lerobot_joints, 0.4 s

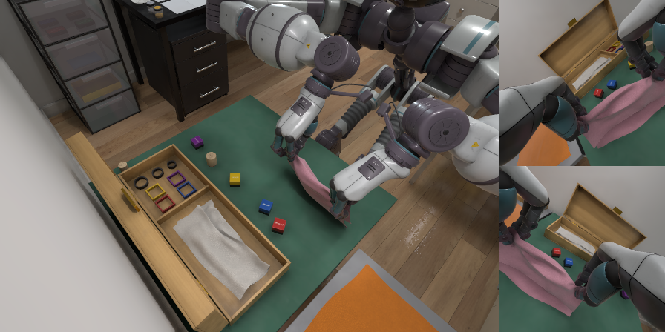R joints 138 27 -84 116 63 -98 89, 710 51 112, 2 -2 -100, 100 -7 2, 0, tips 22 41 153, 30 60 154, 5 60 154. L joints 127 62 -70 118 71 -78 42, 742 238 112, 2 1 -100, -97 24 -1, 0, tips 22 -42 153, 31 -60 154, 6 -59 154. Torso joints 208. Base. Camera 1132 333 675, -43 -45 -78, -74 68 2
{"right_j1.pos": 138.5, "right_j2.pos": 27.0, "right_j3.pos": -84.0, "right_j4.pos": 116.1, "right_j5.pos": 62.9, "right_j6.pos": -97.6, "right_j7.pos": 89.1, "right_grip.pos": 0, "right_thumb_x.pos": 21.6, "right_thumb_y.pos": 41.0, "right_thumb_z.pos": 153.2, "right_index_x.pos": 29.8, "right_index_y.pos": 60.5, "right_index_z.pos": 154.2, "right_middle_x.pos": 5.4, "right_middle_y.pos": 59.9, "right_middle_z.pos": 153.8, "left_j1.pos": 126.6, "left_j2.pos": 62.3, "left_j3.pos": -70.3, "left_j4.pos": 118.5, "left_j5.pos": 71.0, "left_j6.pos": -77.8, "left_j7.pos": 41.8, "left_grip.pos": 0, "left_thumb_x.pos": 21.6, "left_thumb_y.pos": -41.5, "left_thumb_z.pos": 152.8, "left_index_x.pos": 30.6, "left_index_y.pos": -60.5, "left_index_z.pos": 154.2, "left_middle_x.pos": 6.4, "left_middle_y.pos": -58.6, "left_middle_z.pos": 154.0, "t1.pos": 208.0, "forward.pos": 0.0, "left.pos": 0.0, "turn_left.pos": 0.0}

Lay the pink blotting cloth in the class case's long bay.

{"right_j1.pos": 140.9, "right_j2.pos": 27.9, "right_j3.pos": -81.3, "right_j4.pos": 107.4, "right_j5.pos": 66.2, "right_j6.pos": -94.0, "right_j7.pos": 76.7, "right_grip.pos": 0, "right_thumb_x.pos": 22.5, "right_thumb_y.pos": 50.7, "right_thumb_z.pos": 150.9, "right_index_x.pos": 29.0, "right_index_y.pos": 54.6, "right_index_z.pos": 151.5, "right_middle_x.pos": 5.7, "right_middle_y.pos": 57.7, "right_middle_z.pos": 152.8, "left_j1.pos": 131.2, "left_j2.pos": 55.4, "left_j3.pos": -69.4, "left_j4.pos": 110.4, "left_j5.pos": 72.1, "left_j6.pos": -83.5, "left_j7.pos": 42.5, "left_grip.pos": 0, "left_thumb_x.pos": 22.1, "left_thumb_y.pos": -49.6, "left_thumb_z.pos": 150.7, "left_index_x.pos": 29.8, "left_index_y.pos": -54.2, "left_index_z.pos": 151.8, "left_middle_x.pos": 6.5, "left_middle_y.pos": -57.2, "left_middle_z.pos": 153.3, "t1.pos": 208.7, "forward.pos": 0.0, "left.pos": 0.1, "turn_left.pos": 0.0}
